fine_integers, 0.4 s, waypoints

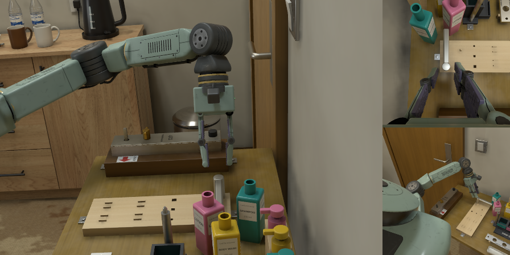R 754 -148 108, -9 -39 -92, -97 24 0, 36. Base. Camera 550 -1076 610, 15 90 -41, 98 -20 -8
75434,-14812,10782,17282,-22007,3599,3574,0,0,0

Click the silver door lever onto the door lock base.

75023,-16609,6526,17376,-21942,3623,3574,5,1,0
